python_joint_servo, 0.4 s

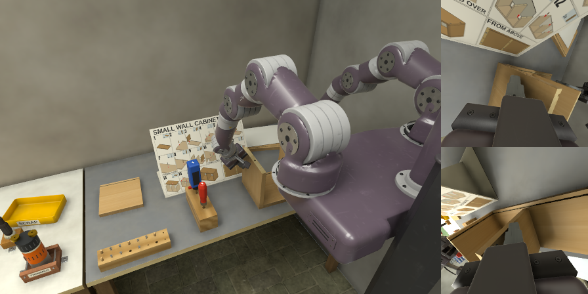R joints 7 76 39 34 53 42 -36, 535 -128 923, 10 53 -85, -22 -82 -53, 0. L joints 2 71 46 37 76 34 -64, 544 87 921, 26 -53 -81, 5 -83 56, 0. Torso joints 963. Base. Camera -281 509 1659, 76 -30 -57, -38 -93 -2
right.servo_j([0.123, 1.325, 0.678, 0.592, 0.917, 0.738, -0.626])
right.gripper.move(0.000)
left.servo_j([0.038, 1.245, 0.811, 0.638, 1.334, 0.589, -1.111])
left.gripper.move(0.000)
torso.move(0.963)
base.move(0.000, 0.000, 0.000)

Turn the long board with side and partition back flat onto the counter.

right.servo_j([0.132, 1.403, 0.614, 0.547, 0.901, 0.762, -0.598])
left.servo_j([0.054, 1.293, 0.772, 0.610, 1.319, 0.619, -1.099])
